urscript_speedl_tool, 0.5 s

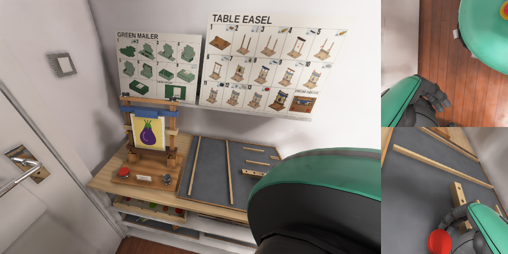R 432 560 318, 0 100 0, -75 1 66, 36, tips 15 21 124, 24 72 125, 6 72 125, -10 41 61, -21 40 55. L -273 961 -326, 27 72 -65, 50 -67 -54, 25, tips 15 -27 124, 21 -67 126, 4 -66 125, -12 -68 122, -27 -70 109. Base. Head -36 31. Camera 1360, 3 57 82, 100 -5 0

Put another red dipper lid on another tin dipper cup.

speedl(in_tool([0.000, 0.000, -0.012, 0.00, 0.00, 0.00]), a=5) # right
rq_move(198) # right
set_thumb([0.000, 0.000, 0.000]) # right
set_index([0.000, 0.000, 0.000]) # right
set_middle([0.000, 0.000, 0.000]) # right
set_ring([0.000, 0.002, -0.008]) # right
set_little([-0.001, 0.001, -0.006]) # right
speedl(in_tool([0.000, 0.000, 0.000, 0.00, 0.00, 0.00]), a=5) # left
rq_move(188) # left
set_thumb([0.000, 0.000, 0.000]) # left
set_index([0.000, 0.000, 0.000]) # left
set_middle([0.000, 0.000, 0.000]) # left
set_ring([0.000, 0.000, 0.000]) # left
set_little([0.000, 0.000, 0.000]) # left
set_base([0.000, 0.000, 0.000])
set_head([0.00, 0.00])
